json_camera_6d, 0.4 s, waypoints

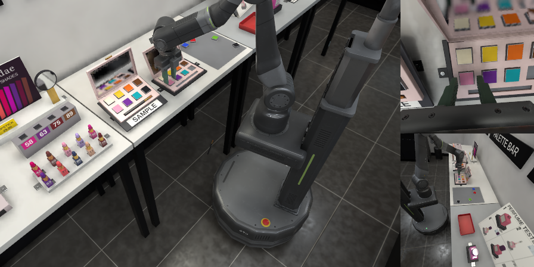R -128 -233 1250, -1 64 77, 65 -58 49, 35. Camera 1708, 1 -64 -77
{"arm": {"position": [-0.128, -0.233, 1.250], "rotation": [-0.762, -0.499, 0.413, 0.648, -0.581, 0.493], "gripper": 0.035}}

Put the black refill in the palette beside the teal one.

{"arm": {"position": [-0.074, -0.290, 1.262], "rotation": [-0.761, -0.500, 0.412, 0.648, -0.580, 0.493], "gripper": 0.041}}
